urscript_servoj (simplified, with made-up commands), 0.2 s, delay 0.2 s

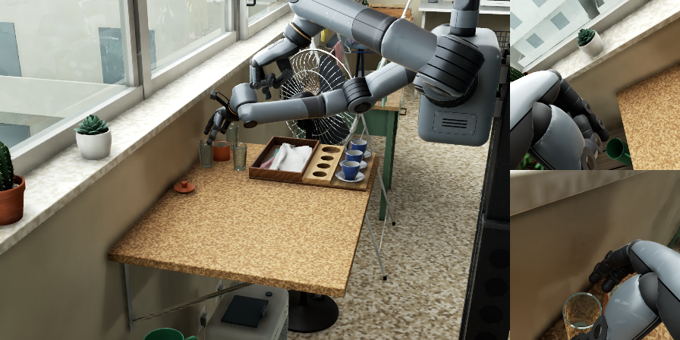R joints 51 11 -32 47 -7 -68 117, 795 -176 107, 46 19 -87, 36 -93 -1, 65, tips 17 6 124, 27 87 125, 6 87 124, -13 40 66. L joints 107 116 -84 122 -90 76 -134, 459 313 410, 1 0 -100, -96 -27 -1, 0, tips 23 -44 81, 23 -47 124, 6 -44 75, -13 -40 67. Torso joints 791. Base. Camera 91 1618 794, 27 -88 -39, -96 -29 0
right: servoj([0.8849, 0.1895, -0.5609, 0.8195, -0.1280, -1.1919, 2.0351])
right: rq_move(83)
right: set_thumb([0.017, 0.006, 0.124])
right: set_index([0.027, 0.087, 0.125])
right: set_middle([0.006, 0.087, 0.124])
right: set_ring([-0.013, 0.040, 0.066])
left: servoj([1.8594, 2.0228, -1.4600, 2.1326, -1.5727, 1.3223, -2.3364])
left: rq_move(255)
left: set_thumb([0.023, -0.044, 0.081])
left: set_index([0.023, -0.047, 0.124])
left: set_middle([0.006, -0.044, 0.075])
left: set_ring([-0.013, -0.040, 0.067])
set_torso([0.791])
set_base([0.000, 0.000, 0.0000])

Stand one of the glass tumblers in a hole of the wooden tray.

right: servoj([0.8868, 0.1873, -0.5689, 0.8039, -0.1364, -1.1757, 2.0484])
right: set_index([0.028, 0.087, 0.125])
right: set_ring([-0.013, 0.041, 0.066])
left: servoj([1.8584, 2.0227, -1.4611, 2.1316, -1.5722, 1.3213, -2.3375])
left: set_index([0.024, -0.047, 0.124])
left: set_middle([0.006, -0.044, 0.076])
left: set_ring([-0.013, -0.040, 0.068])
set_base([0.000, 0.000, -0.0004])
